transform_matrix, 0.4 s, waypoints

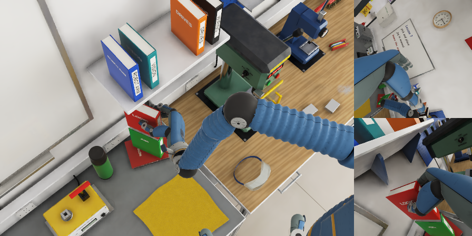R 796 -591 390, 82 -40 -41, -42 -91 3, 34, tips 26 45 198, 36 104 200, 6 105 199, -22 105 194. L 478 9 1104, 19 -98 -3, -97 -19 18, 154, tips 26 17 196, 37 -167 199, 7 -168 200, -22 -169 194. Camera 611 183 1942, 3 -45 -89, -100 -7 -1
right matrix: 0.382 -0.419 0.824 0.796 -0.143 -0.907 -0.395 -0.591 0.913 0.034 -0.406 0.390; gripper: 0.034; thumb: 0.026 0.045 0.198; index: 0.036 0.104 0.200; middle: 0.006 0.105 0.199; ring: -0.022 0.105 0.194
left matrix: 0.178 -0.965 0.191 0.478 0.008 -0.193 -0.981 0.009 0.984 0.177 -0.027 1.104; gripper: 0.154; thumb: 0.026 0.017 0.196; index: 0.037 -0.167 0.199; middle: 0.007 -0.168 0.200; ring: -0.022 -0.169 0.194

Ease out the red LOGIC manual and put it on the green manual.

right matrix: 0.378 -0.408 0.831 0.796 -0.146 -0.913 -0.382 -0.591 0.914 0.022 -0.404 0.371; gripper: 0.019; thumb: 0.026 0.072 0.190; index: 0.036 0.089 0.196; middle: 0.007 0.097 0.197; ring: -0.022 0.102 0.193
left matrix: 0.177 -0.965 0.191 0.477 0.009 -0.192 -0.981 0.010 0.984 0.176 -0.026 1.104
